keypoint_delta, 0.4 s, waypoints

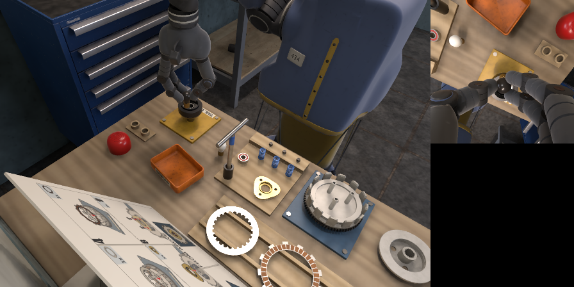R -52 464 587, 0 100 1, -97 0 25, 10, tips 0 -18 175, 15 14 177, -15 14 177. Base. Camera 598, 3 74 67, 100 -4 0

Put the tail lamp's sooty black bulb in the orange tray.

R488500433486500494513499505t500518492i500485494m500486495 B500500500
